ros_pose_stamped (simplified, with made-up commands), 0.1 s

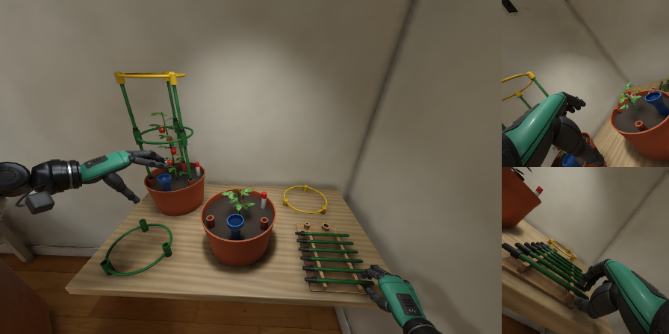R 434 -368 39, 63 -7 -77, 77 -9 64, 19, tips 15 30 125, 24 64 125, 6 64 126, -10 40 66, -22 39 59. L 587 229 307, 41 -45 -79, -54 59 -61, 96, tips 15 9 124, 21 -102 125, 4 -103 125, -13 -103 122, -27 -98 105. Base. Head -4 19. Camera 174 -7 574, 87 -7 -49, -7 -100 1
right_pose: {position: {x: 0.4345, y: -0.3684, z: 0.0387}, orientation: {x: 0.704, y: 0.625, z: 0.226, w: 0.250}}
right_gripper: {position: 0.0194}
right_thumb: {thumb_x: 0.0151, thumb_y: 0.0297, thumb_z: 0.1247}
right_index: {index_x: 0.0238, index_y: 0.0643, index_z: 0.1252}
right_middle: {middle_x: 0.0064, middle_y: 0.0639, middle_z: 0.1256}
right_ring: {ring_x: -0.0099, ring_y: 0.0399, ring_z: 0.0660}
right_little: {little_x: -0.0215, little_y: 0.0392, little_z: 0.0591}
left_pose: {position: {x: 0.5869, y: 0.2289, z: 0.3065}, orientation: {x: -0.342, y: 0.883, z: -0.300, w: 0.114}}
left_gripper: {position: 0.0960}
left_thumb: {thumb_x: 0.0151, thumb_y: 0.0088, thumb_z: 0.1241}
left_index: {index_x: 0.0211, index_y: -0.1024, index_z: 0.1253}
left_middle: {middle_x: 0.0040, middle_y: -0.1026, middle_z: 0.1253}
left_ring: {ring_x: -0.0125, ring_y: -0.1029, ring_z: 0.1216}
left_little: {little_x: -0.0272, little_y: -0.0984, little_z: 0.1053}
base: {forward: 0.0000, left: 0.0000, turn_left: 0.000}
head: {pan: -0.071, tilt: 0.330}

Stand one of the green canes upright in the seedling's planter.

right_pose: {position: {x: 0.4416, y: -0.3689, z: 0.0293}, orientation: {x: 0.704, y: 0.625, z: 0.224, w: 0.250}}
right_gripper: {position: 0.0091}
right_thumb: {thumb_x: 0.0150, thumb_y: 0.0351, thumb_z: 0.1247}
right_index: {index_x: 0.0238, index_y: 0.0606, index_z: 0.1252}
right_middle: {middle_x: 0.0064, middle_y: 0.0583, middle_z: 0.1256}
right_ring: {ring_x: -0.0100, ring_y: 0.0402, ring_z: 0.0654}
right_little: {little_x: -0.0213, little_y: 0.0393, little_z: 0.0591}
left_pose: {position: {x: 0.5869, y: 0.2288, z: 0.3068}, orientation: {x: -0.342, y: 0.883, z: -0.300, w: 0.114}}
left_thumb: {thumb_x: 0.0152, thumb_y: 0.0089, thumb_z: 0.1243}
left_index: {index_x: 0.0211, index_y: -0.1024, index_z: 0.1255}
left_middle: {middle_x: 0.0040, middle_y: -0.1019, middle_z: 0.1258}
left_little: {little_x: -0.0280, little_y: -0.1013, little_z: 0.1038}
base: {forward: -0.0002, left: 0.0000, turn_left: 0.000}
head: {pan: -0.072, tilt: 0.332}
